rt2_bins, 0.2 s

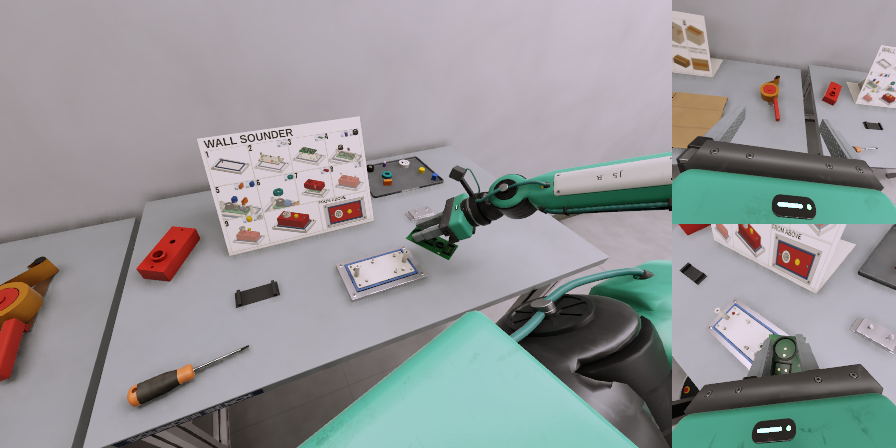R 403 -481 93, 59 38 -71, 53 -85 -1, 34. L 442 455 334, 83 -25 -50, -30 -95 -2, 110. Base. Head -34 43. Camera 121 -46 553, 61 -41 -68, -55 -83 0

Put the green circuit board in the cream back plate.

0 129 140 130 128 128 159 255 128 128 128 128 128 128 0 128 128 128 128 128
